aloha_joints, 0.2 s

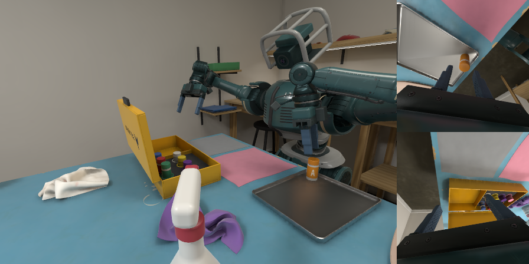R joints 125 56 -99 114 -80 76 -145, 466 -185 167, 45 21 -86, -43 90 0, 100. L joints 126 70 -97 133 -63 112 -3, 277 291 107, -7 17 -98, -93 -37 0, 46. Torso joints 259. Base. Camera 792 668 338, -38 -88 -29, -91 41 -6
[2.193, 1.225, -1.685, 2.325, -1.100, 1.949, -0.056, 0.42, 2.188, 0.970, -1.721, 1.993, -1.403, 1.321, -2.533, 0.91, 0.259, 0.000, 0.000, 0.000]

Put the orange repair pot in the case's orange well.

[2.169, 1.259, -1.723, 2.377, -1.145, 1.918, -0.045, 0.42, 2.187, 0.969, -1.722, 1.994, -1.405, 1.320, -2.531, 0.91, 0.260, 0.000, 0.000, 0.000]
